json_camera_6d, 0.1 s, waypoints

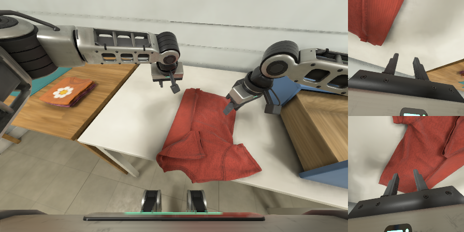R 220 -26 443, -7 48 88, -90 35 -26, 39. L -30 -142 518, -5 18 98, -99 8 -7, 40. Base. Head 0 52. Camera 1217, 0 -62 -78
{"right": {"position": [0.220, -0.026, 0.443], "rotation": [0.425, 0.808, -0.407, -0.903, 0.346, -0.256], "gripper": 0.039}, "left": {"position": [-0.030, -0.142, 0.518], "rotation": [0.095, 0.980, -0.177, -0.994, 0.084, -0.071], "gripper": 0.040}, "base": [0.000, 0.000, 0.000], "head": [0.001, 0.900]}

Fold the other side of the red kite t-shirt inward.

{"right": {"position": [0.190, -0.004, 0.438], "rotation": [0.476, 0.778, -0.411, -0.877, 0.384, -0.289], "gripper": 0.043}, "left": {"position": [0.010, -0.167, 0.551], "rotation": [0.094, 0.978, -0.186, -0.994, 0.083, -0.069], "gripper": 0.040}, "base": [0.000, 0.000, 0.000], "head": [-0.002, 0.897]}
